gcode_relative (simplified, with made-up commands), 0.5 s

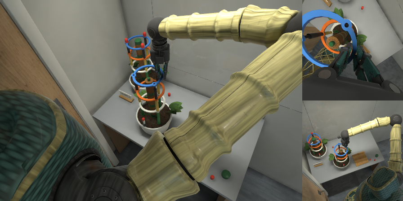R 655 -93 448, 0 0 -100, 28 -96 0, 16. Base. Camera 37 -346 1051, 56 30 -77, 37 -93 -10

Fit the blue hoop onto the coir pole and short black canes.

G91 G1 X-0.2 Y-0.3 Z-21.0 A0.0 B0.0 C0.0 S0.0
